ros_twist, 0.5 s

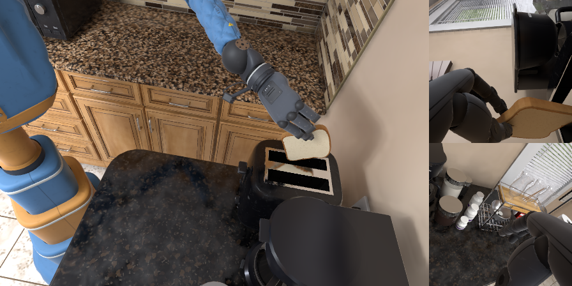R 430 43 417, 0 0 -100, 100 0 0, 96, tips 17 -13 122, 29 106 123, 6 107 125, -18 107 121. L 574 578 301, 64 59 -49, -76 56 -32, 0, tips 17 -33 124, 24 -55 125, 6 -44 73, -13 -41 65. Camera 723 180 700, -45 41 -79, 58 81 8

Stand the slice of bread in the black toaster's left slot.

right_twist: {linear: {x: 0.000, y: 0.000, z: 0.000}, angular: {x: 0.00, y: 0.00, z: 0.00}}
right_gripper: {position: 0.096}
right_thumb: {thumb_x: 0.000, thumb_y: 0.000, thumb_z: 0.000}
right_index: {index_x: 0.000, index_y: 0.000, index_z: 0.000}
right_middle: {middle_x: 0.000, middle_y: 0.000, middle_z: 0.000}
right_ring: {ring_x: 0.000, ring_y: 0.000, ring_z: 0.000}
left_twist: {linear: {x: 0.006, y: 0.006, z: -0.103}, angular: {x: -0.23, y: 0.17, z: 0.02}}
left_gripper: {position: 0.000}
left_thumb: {thumb_x: 0.000, thumb_y: 0.000, thumb_z: 0.000}
left_index: {index_x: 0.000, index_y: 0.000, index_z: 0.000}
left_middle: {middle_x: 0.000, middle_y: 0.000, middle_z: 0.000}
left_ring: {ring_x: 0.000, ring_y: 0.000, ring_z: 0.000}
